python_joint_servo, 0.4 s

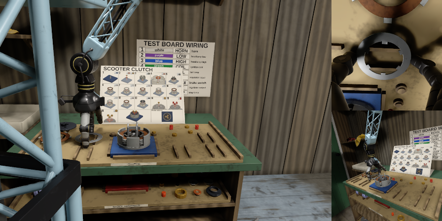R joints 19 80 34 113 74 -35 -99, 555 126 34, 1 0 -100, 96 29 1, 101, tips 0 -69 175, 30 125 157, 0 55 177, -30 124 157. Torso joints 799. Camera -281 -303 405, 95 15 -28, 16 -99 4
arm.servo_j([0.323, 1.391, 0.602, 1.969, 1.284, -0.613, -1.733])
arm.gripper.move(0.101)
arm.move_thumb(0.000, -0.069, 0.175)
arm.move_index(0.030, 0.125, 0.157)
arm.move_middle(0.000, 0.055, 0.177)
arm.move_ring(-0.030, 0.124, 0.157)
torso.move(0.799)

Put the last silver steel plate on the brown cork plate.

arm.servo_j([0.324, 1.391, 0.602, 1.971, 1.275, -0.614, -1.725])
arm.gripper.move(0.083)
arm.move_thumb(0.000, -0.059, 0.176)
arm.move_index(0.030, 0.115, 0.165)
arm.move_middle(0.000, 0.047, 0.178)
arm.move_ring(-0.030, 0.116, 0.164)
